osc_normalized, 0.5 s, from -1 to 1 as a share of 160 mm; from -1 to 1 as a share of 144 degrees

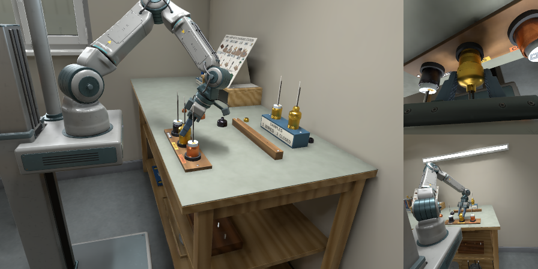R 393 -55 72, -46 19 -87, -37 -93 -1, 46. Base. Camera 215 -932 432, 25 89 -39, 97 -26 2

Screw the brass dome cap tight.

[0.000, 0.007, 0.006, 0.001, -0.001, 0.384, -0.10, 0.000, 0.000, 0.000]
